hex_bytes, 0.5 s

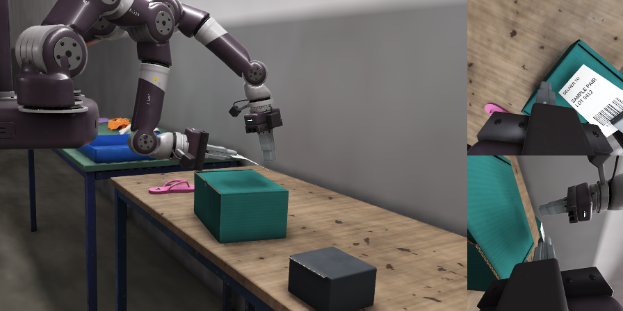R 0 219 1222, 93 17 32, 16 -99 5, 0. L 105 234 1306, 21 98 -1, -71 15 -69, 0. Base. Camera 1204, 1 18 98, 100 -3 0

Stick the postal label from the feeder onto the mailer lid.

A4A7BF8087FB7C080CFFF7FD7FE800800800800FFF800800800
